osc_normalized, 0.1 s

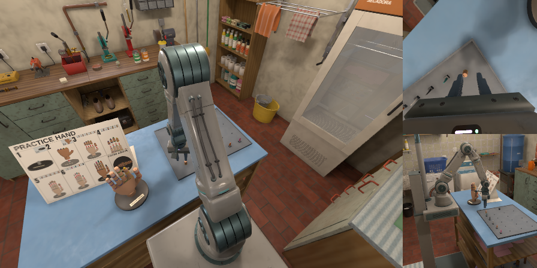R 447 -43 77, -1 0 -100, 53 85 -1, 32. Base. Camera -7 109 776, 58 -35 -74, -51 -86 0

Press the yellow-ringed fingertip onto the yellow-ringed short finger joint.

[-0.002, -0.013, -0.012, 0.000, 0.000, 0.000, 0.42, 0.000, 0.000, 0.000]
